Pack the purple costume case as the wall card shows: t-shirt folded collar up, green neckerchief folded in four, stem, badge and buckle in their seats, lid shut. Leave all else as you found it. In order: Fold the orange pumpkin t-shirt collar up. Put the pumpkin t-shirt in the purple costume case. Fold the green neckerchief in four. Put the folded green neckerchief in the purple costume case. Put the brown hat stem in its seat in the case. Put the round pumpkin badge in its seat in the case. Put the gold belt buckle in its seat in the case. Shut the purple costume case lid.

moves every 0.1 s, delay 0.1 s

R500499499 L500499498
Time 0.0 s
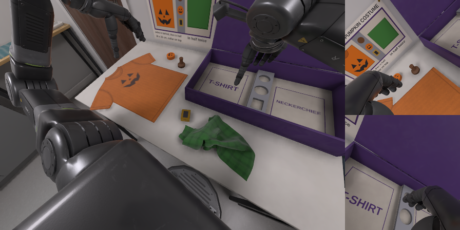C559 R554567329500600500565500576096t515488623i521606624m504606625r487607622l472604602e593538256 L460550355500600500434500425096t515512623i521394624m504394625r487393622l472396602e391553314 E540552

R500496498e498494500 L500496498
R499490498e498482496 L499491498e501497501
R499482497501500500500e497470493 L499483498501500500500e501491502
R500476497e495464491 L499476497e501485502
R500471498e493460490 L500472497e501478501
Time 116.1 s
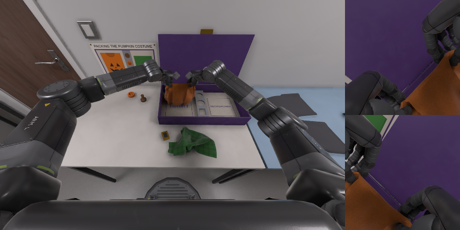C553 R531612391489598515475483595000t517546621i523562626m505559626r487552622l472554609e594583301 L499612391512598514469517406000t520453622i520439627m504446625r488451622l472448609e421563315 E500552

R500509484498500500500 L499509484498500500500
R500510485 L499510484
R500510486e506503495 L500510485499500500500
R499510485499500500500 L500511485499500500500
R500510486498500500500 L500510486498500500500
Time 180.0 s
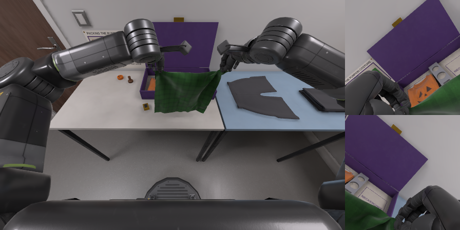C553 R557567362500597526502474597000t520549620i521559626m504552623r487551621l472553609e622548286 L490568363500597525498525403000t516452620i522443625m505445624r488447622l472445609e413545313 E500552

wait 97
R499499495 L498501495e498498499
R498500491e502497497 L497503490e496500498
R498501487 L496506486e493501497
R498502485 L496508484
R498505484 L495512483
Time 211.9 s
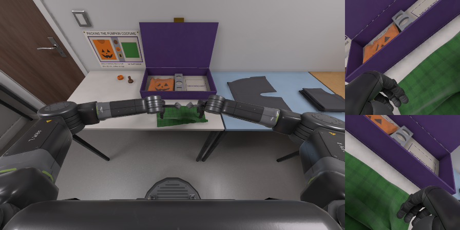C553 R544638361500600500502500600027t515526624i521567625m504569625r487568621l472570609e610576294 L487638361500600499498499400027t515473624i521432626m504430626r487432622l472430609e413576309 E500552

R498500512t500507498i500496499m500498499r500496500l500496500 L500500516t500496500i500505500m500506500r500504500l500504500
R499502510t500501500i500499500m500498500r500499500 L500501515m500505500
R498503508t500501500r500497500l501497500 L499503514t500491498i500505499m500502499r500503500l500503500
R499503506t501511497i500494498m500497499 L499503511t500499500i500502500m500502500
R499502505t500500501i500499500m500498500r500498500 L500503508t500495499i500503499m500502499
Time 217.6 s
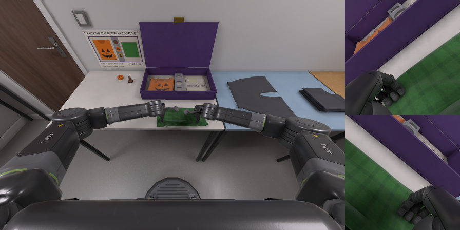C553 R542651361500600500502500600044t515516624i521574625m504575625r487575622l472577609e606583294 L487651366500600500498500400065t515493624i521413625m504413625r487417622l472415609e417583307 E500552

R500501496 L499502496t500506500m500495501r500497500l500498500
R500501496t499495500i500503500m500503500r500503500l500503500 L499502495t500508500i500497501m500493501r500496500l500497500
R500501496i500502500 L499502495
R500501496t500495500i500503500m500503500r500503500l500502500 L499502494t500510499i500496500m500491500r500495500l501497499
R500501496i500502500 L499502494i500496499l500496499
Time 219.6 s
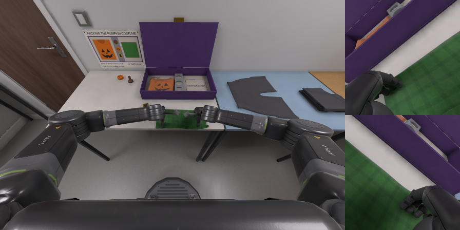C553 R542651358500600500502500600072t515503624i521588625m504591625r487589621l473587610e607583293 L487651361500600501498501400096t515513623i521395624m504390625r487394622l472400604e415584306 E500552

Rt501516500i499492500m500495500l499499499 Lm500504500
Rt501521499i499490500m500494500r500496500l499500499 Lm500505500
Rt501515499i500493500m500494500r500496500l499499498 Lm500505501
Ri500495499m500493500r500493500l499496498
Rt500503500i500496500m500493500r500491500l499493498 Lm499505501
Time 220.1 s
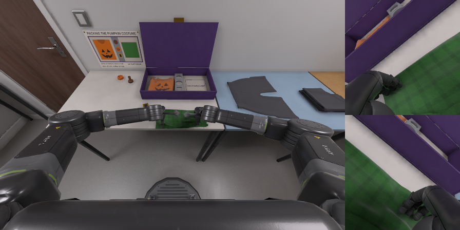C553 R542651357500600500502500600045t515520624i521577625m505583625r487581622l473580610e607583293 L487652361500600501498501400096t515512623i521395624m504392625r487394622l472400604e414585306 E500552

Rt500501500r500492500l500494499
Ri500498500m500496500r500494500l500496500 Lm500505501
Rt500500501i500498500r500496500l500497500 Lm500505501
hold
Rm499499500r500498500l500498500
Ri500499500m499498500r500498500l500497500 Lm500504501
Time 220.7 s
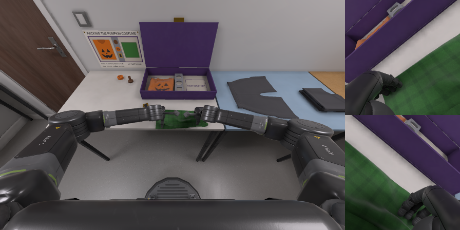C553 R542651358500600500502500600039t515520625i521573625m504576625r487570622l472572609e607583293 L487651361500600501498501400096t515512623i521395624m504394625r487394622l472400604e414584306 E500552

Rm500498500r500498500
Ri500499500m500498500r500498500
Rt500501500l500499500
R501498498i500499500 L500497499
R501491498m500499500r500499500l500499500 L500490499
R500480499 L499480499m500504501
R499470500t500498500i501504500m500501500r500508500l500508500 L499471499m500499500
R501464499t500492500i501509500m500507500r500513500l501511500 L498465499t500496501i500504501m500499499r500505500l500502501
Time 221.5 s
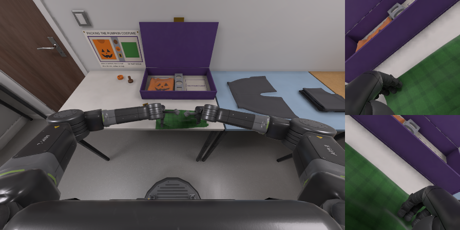C553 R542646357500600500502500600036t515521625i521571625m504573625r487568622l472570609e608580292 L486647360500600500498500400096t515512623i521395624m504398626r487394622l472399604e413582306 E500552

R505462497t500487500i500514500m500513500r501514500l500517500e510480500 L495462497t500490503i500507502m500500499l500501500e491480504
R510462496t500487500i500513500m500513500r500514500l500514499 L490461497t500496502i500505501r500500499l500502501e487478502
R513465494 L485464495t500497500i500505500m500505500r500503500e485480499
R514470494r500505500 L484470494m500505500r500504500l499501501
R513476494 L485477494i500503499m500505500r500505500
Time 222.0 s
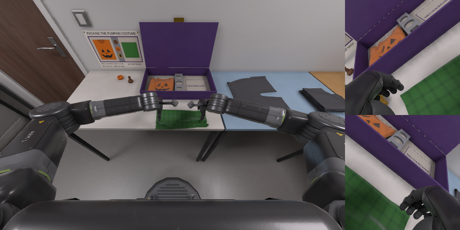C553 R546629356500600500502500600067t515506625i521588625m504588625r487588622l472590608e615572290 L482630359500600500498500400088t515506625i521403626m504401625r487399622l473404606e406573306 E500552

R510484496 L490484496i500502500m500504500r500504500
L495492498t500500499r500503500
R501497499 Lt500499499
Lt500496500i500503500m500502500
Lt500489501i500506500m500503500
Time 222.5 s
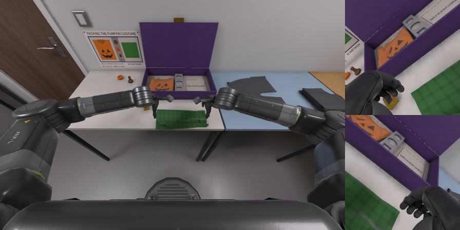C553 R549624354501600500502500600068t515505625i521588625m504589625r488589622l472591608e617570289 L479625358500600500498500400082t515503624i521406626m504406625r487405622l472405607e404571306 E500552

Lt500499500i500499500m500499500
Lm500499500
R498501501t500501500i500499500m500499500l500500501 L501500502t500502499i500499500m500501500r500503500l500502501
R495504506 L503503507
R492508511t500502500r500499500l500498501 L506507513t500495500i500504500m500505500r500505500
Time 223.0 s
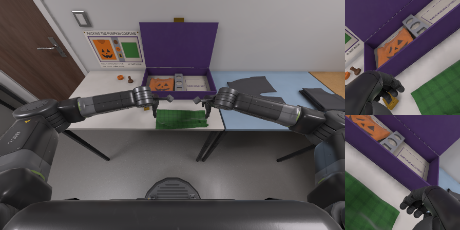C553 R549625355501600500502500600067t515506625i521588625m504588625r488589622l472591608e616570290 L479625359500600500498500400077t515499624i521407626m504407625r487406622l472405607e405572306 E500552

R490511515t500507500i500496500m500498500 L508511517500499500500i500504500m500505500r500505500l501504501
R488515516t500501500i500499500m500499500r500498500l501498500 L510515520t500494500i500504500m500505500r500505500l501504501
R488518516t500507500i500495500m500497500 L510518520t500495500i500504500m500505500r500505500l500504501
R489520515500499501500t500499500i500499500r500498500l500499500 L509520518t500491500i500509500m500509500r500509500l500507501
R491521513t500503500i500498500m500499500r500498500l500499500 L508521515t500495500i500510500m500505500r500505500e516507505
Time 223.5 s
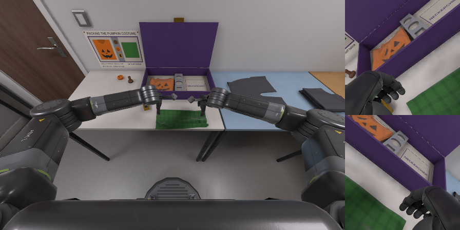C553 R544632362501600500502500600058t515511625i521584625m504586625r488587622l473588609e609575295 L484632368500600499499499400062t515492624i521414626m504415625r487414622l472411609e413575309 E500552

R492522509t500499500m500498500r500497500l500498500 L506522511t500492500i500511500m500508500r500508500l500510500
R494524505t500499500r500498500 L504522507t500496500i500505500m500505500r500505500l500504500
R497524502e493509501 L501524503t500497500i500504500m500505500r500505500l500503500
R499523500 L500523501t500497500m500504500r500504500l500503500
R500520499 L500521499t500496500
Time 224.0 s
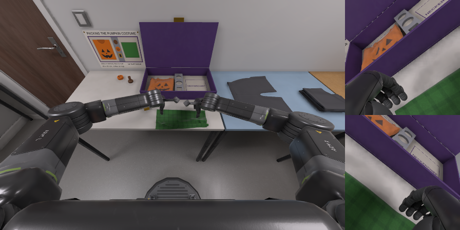C553 R541644366500600499501501600058t515511625i521583625m504583625r488584622l473586609e604580296 L486644372500600499499499400043t515484624i521426626m504425625r487424622l473421610e418580309 E500552

R500517499 L500517499i500503500m500501500
R499511499 L500511499t500490498i500506499m500503499
R500505499 Lt500499500i500499500m500499500
L499501499i500497500m500499500
R500499499
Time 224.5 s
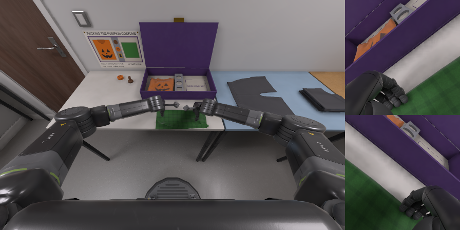C553 R541650366500600500501500600058t515510625i521583625m504583625r488584622l473586609e603582296 L487650372500600500499500400034t515477624i521429625m504427625r487426622l473424609e419583308 E500552

hold
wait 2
R499500499
R499501499 L500501499
R500502499 L500502499
R500502499 L500502499
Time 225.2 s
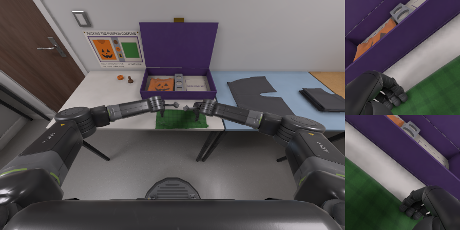C553 R541651366500600500501500600058t515510625i521583625m504583625r488584622l473586609e603583296 L486651372500600500499500400037t515479624i521427625m504427625r487426622l473424609e419583308 E500552

L499501499
R499501499 L500502499
R500502499 L499502499
L500502499
R500502497 L499502498
